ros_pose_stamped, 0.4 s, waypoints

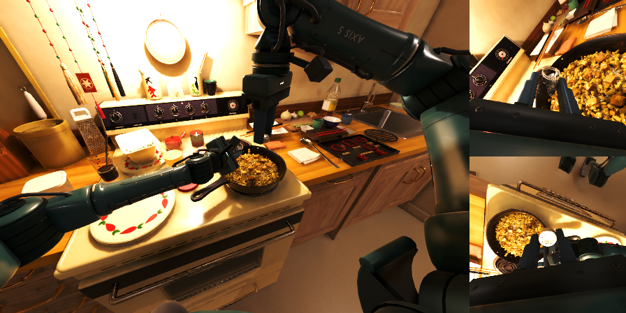R 386 -197 280, 1 0 -100, -56 83 0, 28. L 568 -203 141, 66 -71 -23, -58 -29 -76, 32. Base. Head -20 34. Camera 113 -31 434, 78 -28 -56, -34 -94 0
right_pose: {position: {x: 0.3859, y: -0.1967, z: 0.2799}, orientation: {x: -0.292, y: 0.957, z: 0.000, w: 0.003}}
right_gripper: {position: 0.0279}
left_pose: {position: {x: 0.5684, y: -0.2031, z: 0.1412}, orientation: {x: -0.510, y: 0.595, z: -0.620, w: 0.024}}
left_gripper: {position: 0.0317}
base: {forward: 0.0000, left: 0.0000, turn_left: 0.000}
head: {pan: -0.350, tilt: 0.594}

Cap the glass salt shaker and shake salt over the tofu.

right_pose: {position: {x: 0.3970, y: -0.1543, z: 0.2816}, orientation: {x: -0.292, y: 0.956, z: 0.000, w: 0.004}}
right_gripper: {position: 0.0189}
left_pose: {position: {x: 0.5161, y: -0.1599, z: 0.1558}, orientation: {x: -0.587, y: 0.523, z: -0.611, w: -0.089}}
left_gripper: {position: 0.0203}
base: {forward: 0.0001, left: 0.0001, turn_left: 0.000}
